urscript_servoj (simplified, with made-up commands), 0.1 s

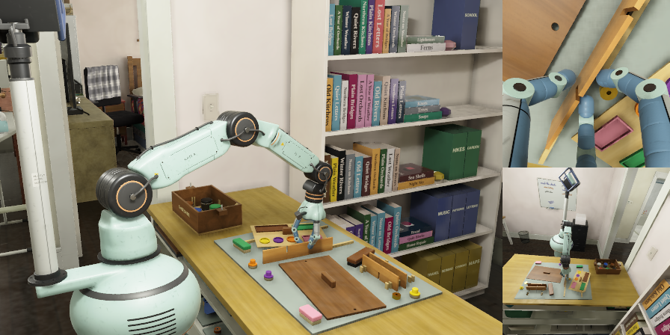R joints 83 64 62 8 61 -85, 65 -616 853, 0 13 -99, 100 -4 0, 26, tips 0 -21 147, 18 10 147, -18 11 147. Torso joints 304. Base. Camera -1311 254 1586, 87 -42 -28, -43 -90 -1
servoj([1.4425, 1.1170, 1.0813, 0.1384, 1.0688, -1.4835])
rq_move(209)
set_thumb([0.000, -0.021, 0.147])
set_index([0.018, 0.010, 0.147])
set_middle([-0.018, 0.011, 0.147])
set_torso([0.304])
set_base([0.000, 0.000, 0.0000])

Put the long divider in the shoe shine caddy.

servoj([1.4423, 1.1172, 1.0804, 0.1382, 1.0695, -1.4830])
rq_move(228)
set_thumb([0.000, -0.016, 0.147])
set_index([0.013, 0.008, 0.147])
set_middle([-0.013, 0.008, 0.147])
